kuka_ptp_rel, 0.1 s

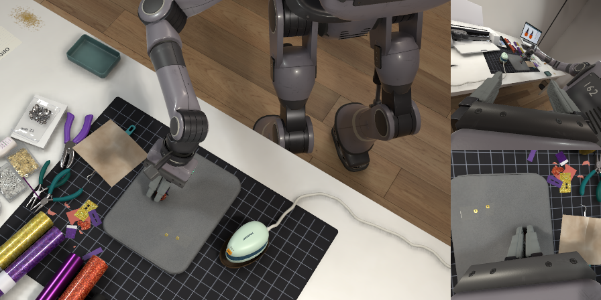R joints 7 63 -5 93 -139 84 43, 413 -587 31, 19 -37 -91, -63 -76 18, 8. L joints 39 35 -16 118 -73 71 -12, 395 89 320, 6 -98 -21, -94 -12 31, 94. Torso joints 313. Camera 1047 -652 1407, -45 15 -88, 20 98 6

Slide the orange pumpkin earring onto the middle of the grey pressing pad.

R: PTP_REL {A1 2.55, A2 -1.11, A3 -1.62, A4 -1.12, A5 -0.89, A6 0.57, A7 -0.30}
R: GRIP(9.5)
L: PTP_REL {A1 -0.01, A2 0.02, A3 0.02, A4 0.07, A5 0.01, A6 -0.01, A7 0.03}
